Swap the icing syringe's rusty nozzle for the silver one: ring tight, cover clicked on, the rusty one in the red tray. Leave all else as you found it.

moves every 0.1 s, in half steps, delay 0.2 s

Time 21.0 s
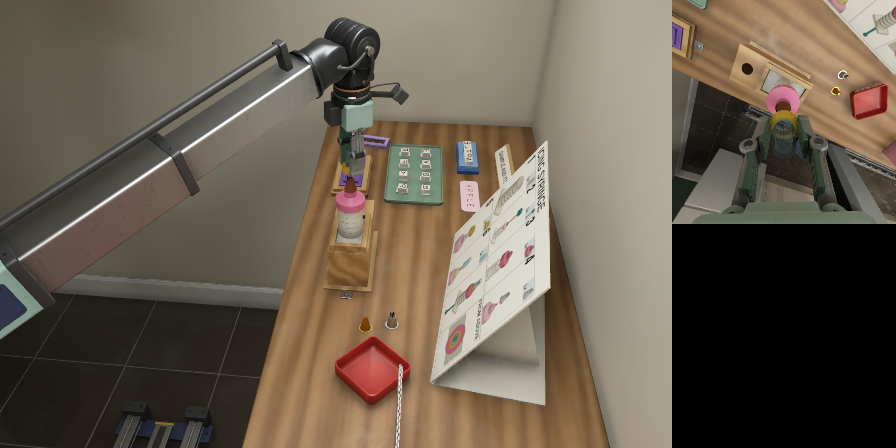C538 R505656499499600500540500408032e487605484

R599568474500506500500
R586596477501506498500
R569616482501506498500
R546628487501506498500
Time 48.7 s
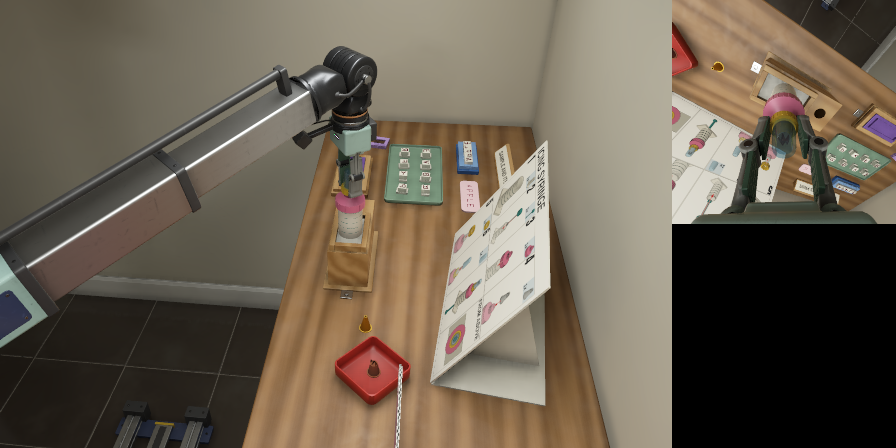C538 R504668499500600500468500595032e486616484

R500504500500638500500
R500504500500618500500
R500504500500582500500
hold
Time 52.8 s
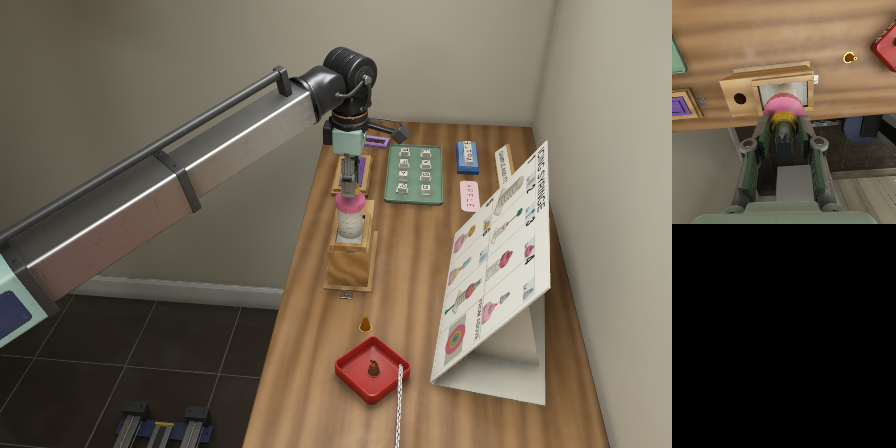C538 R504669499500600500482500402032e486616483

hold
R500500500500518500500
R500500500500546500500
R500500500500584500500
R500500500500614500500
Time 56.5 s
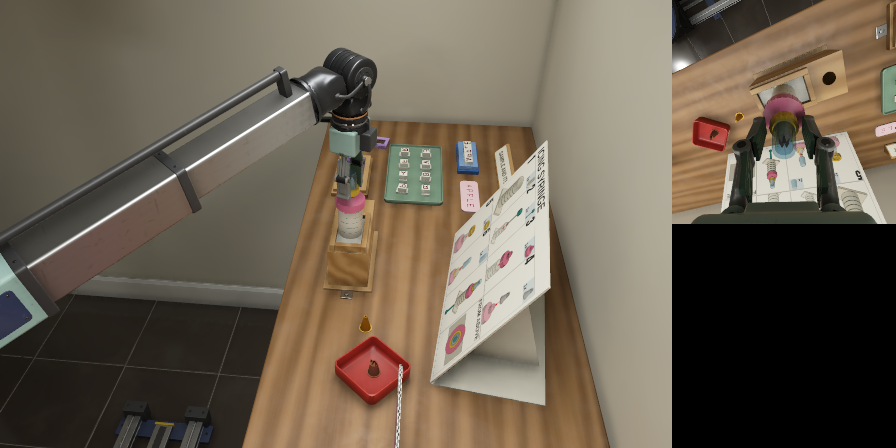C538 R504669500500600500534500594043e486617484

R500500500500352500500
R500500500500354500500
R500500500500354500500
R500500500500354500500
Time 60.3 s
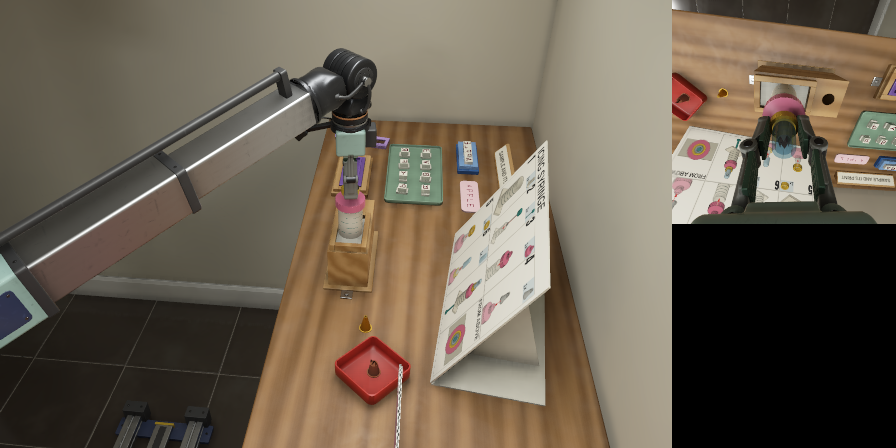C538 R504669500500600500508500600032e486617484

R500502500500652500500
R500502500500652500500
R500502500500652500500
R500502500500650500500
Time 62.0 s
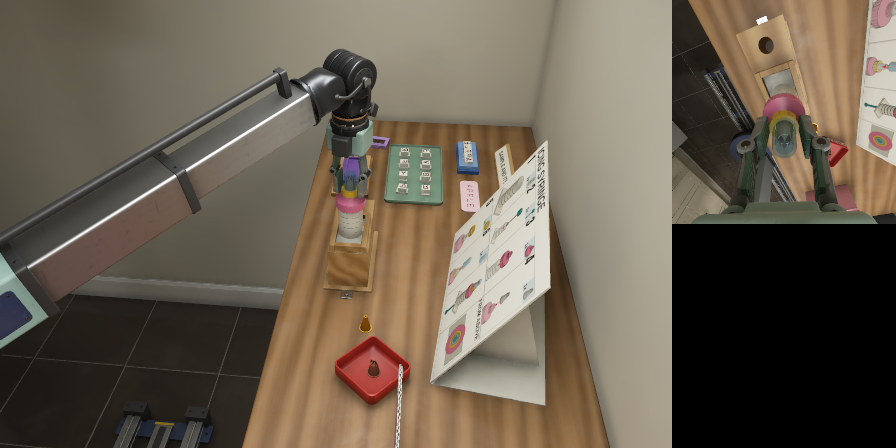C538 R504669499500600500591500459044e485617484

R500480500
R500454500
R500422500
R500394500
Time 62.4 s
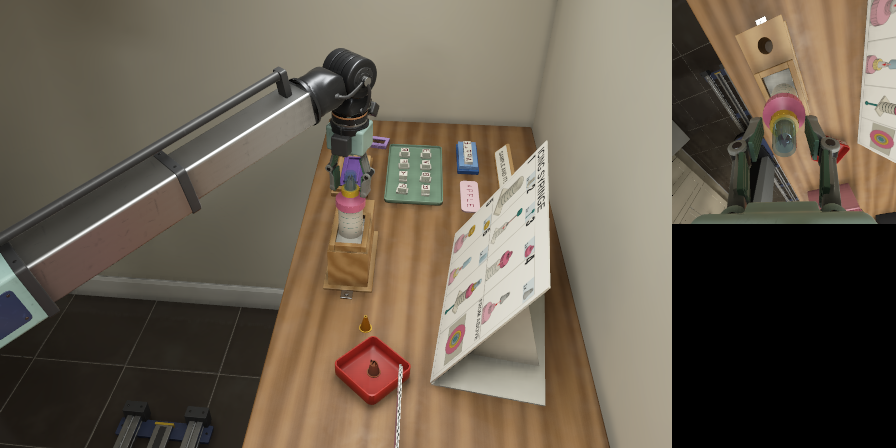C538 R504669499500600500591500458050e485616484

R500378500
R500388500
R500412500
R500444500
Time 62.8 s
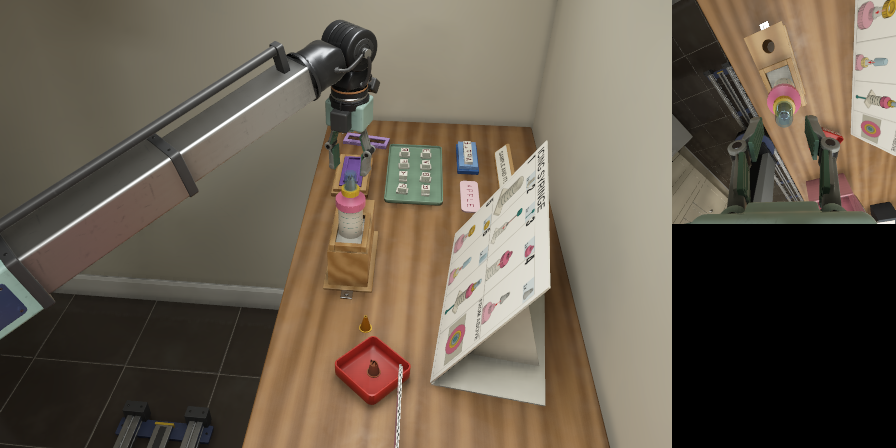C538 R504655499500600500591500458050e486604484

R500472500
hold
hold
hold
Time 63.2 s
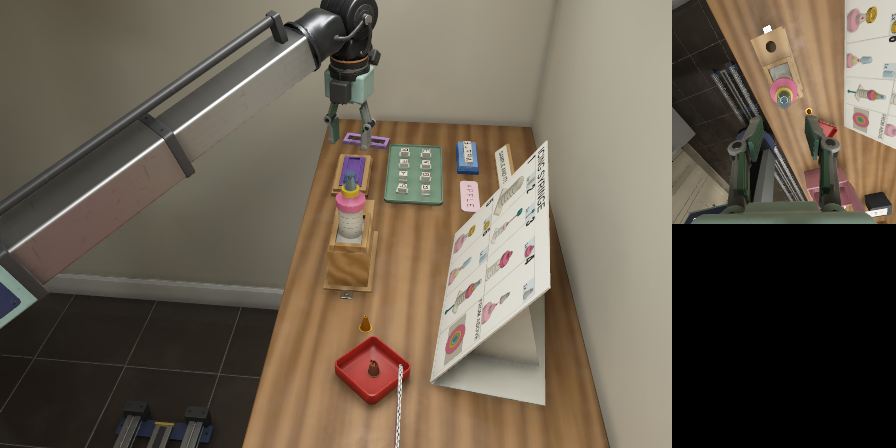C538 R504643499500600500591500458050e486593484

hold
hold
hold
hold
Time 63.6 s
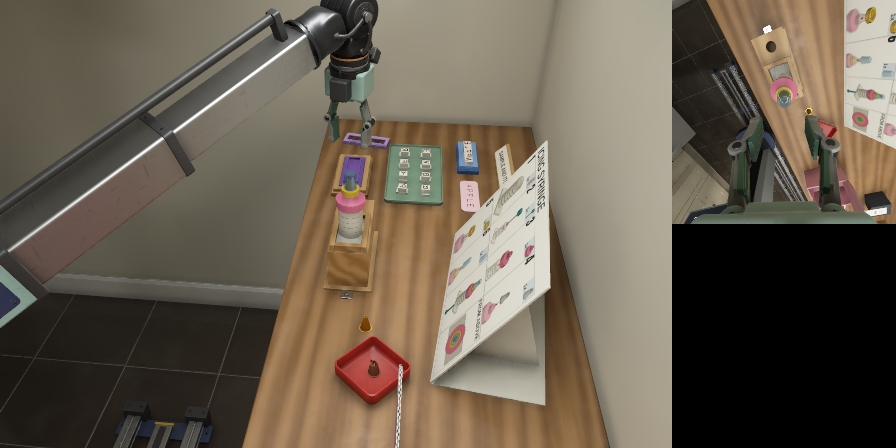C538 R504643499500600500591500458050e486593484

hold
hold
hold
hold
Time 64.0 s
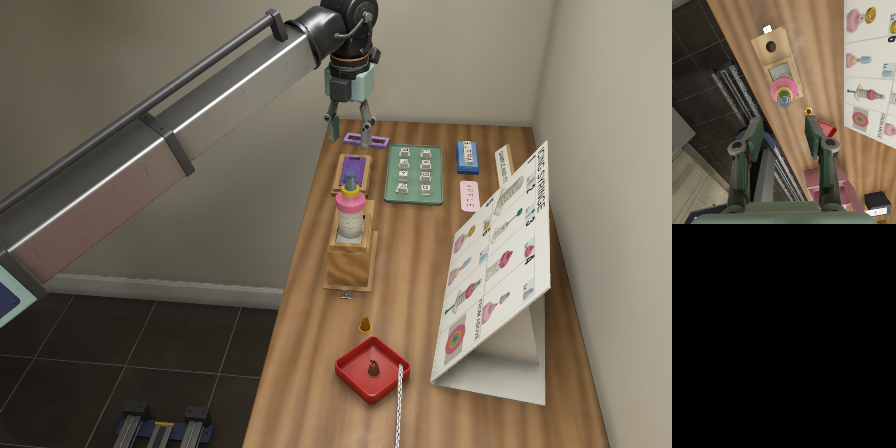C538 R504643499500600500591500458050e486593484

done
